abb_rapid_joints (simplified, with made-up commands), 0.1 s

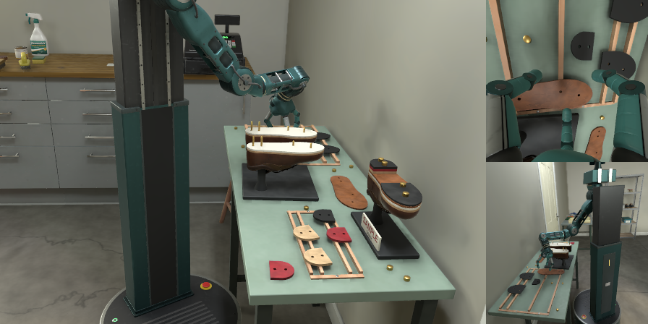R joints -92 33 60 36 -100 57, -14 502 95, -6 27 -96, 83 55 10, 90, tips 0 -54 153, 46 27 152, -46 27 152. Torso joints 774. Base. Camera 1266 -563 657, -76 52 -39, 55 83 3
MoveAbsJ [-92.5,33.2,60.4,36.4,-100.2,57.2], v10, fine, tool0;
g_MoveTo 90.3;
Set_thumb [0.0,-53.6,152.6];
Set_index [46.1,26.6,152.4];
Set_middle [-46.4,26.8,152.5];
Set_torso [774.4];
Set_base [0.0,0.0,0.0];

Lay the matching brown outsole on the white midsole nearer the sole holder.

MoveAbsJ [-91.9,30.0,64.6,39.8,-96.6,65.7], v200, fine, tool0;
g_MoveTo 90.5;
Set_index [46.0,26.3,152.5];
Set_middle [-46.2,26.4,152.6];
